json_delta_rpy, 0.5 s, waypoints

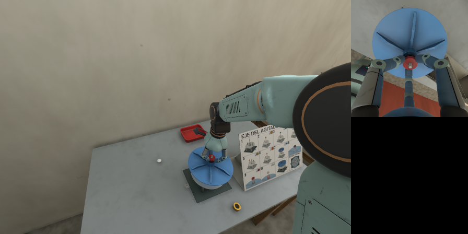R 418 -8 197, 0 -1 -100, 33 -94 1, 27, tips 0 -19 147, 19 11 146, -20 9 147. Base. Camera 57 200 721, 79 -9 -61, -12 -99 0

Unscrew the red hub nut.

{"arm": {"position": {"x": 2.4, "y": -1.5, "z": 0.8}, "rotation": {"roll": 0.0, "pitch": 0.1, "yaw": 68.6}, "grip": 0.09, "thumb": {"thumb_x": 0.0, "thumb_y": 13.1, "thumb_z": -5.8}, "index": {"index_x": -15.0, "index_y": -9.8, "index_z": -7.0}, "middle": {"middle_x": 20.1, "middle_y": -4.9, "middle_z": -9.0}}, "base": {"forward": -0.6, "left": -0.2, "turn_left": 0.0}}
